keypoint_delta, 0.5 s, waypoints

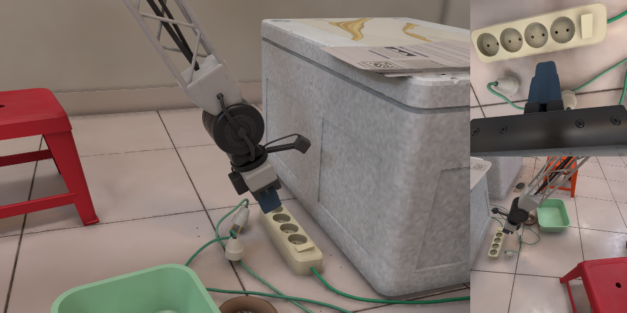R 77 435 791, 40 91 12, 28 0 -96, 0. Camera 548, 1 39 92, 100 -2 0

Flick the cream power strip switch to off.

R572519475494503495492503495
